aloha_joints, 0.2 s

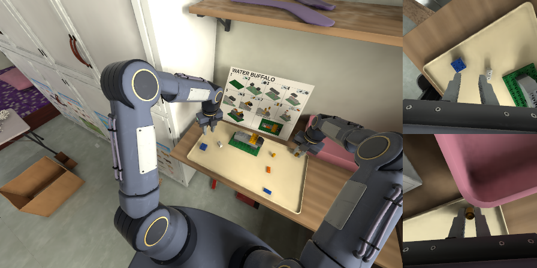R joints 3 55 -6 65 -18 59 27, 605 -273 853, 0 0 -100, -41 -91 0, 16. L joints -11 35 -3 91 -22 59 67, 503 172 950, 0 0 -100, 72 -69 0, 31. Torso joints 511. Base. Camera 45 28 1519, 58 23 -78, 37 -93 0
[-0.184, 0.603, -0.046, 1.592, -0.380, 1.030, 1.166, 0.28, 0.060, 0.956, -0.102, 1.141, -0.311, 1.026, 0.464, 0.14, 0.511, 0.000, 0.000, 0.000]

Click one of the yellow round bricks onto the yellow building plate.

[-0.183, 0.603, -0.046, 1.592, -0.380, 1.030, 1.166, 0.28, 0.059, 0.955, -0.102, 1.142, -0.310, 1.027, 0.464, 0.11, 0.511, 0.000, 0.000, 0.000]
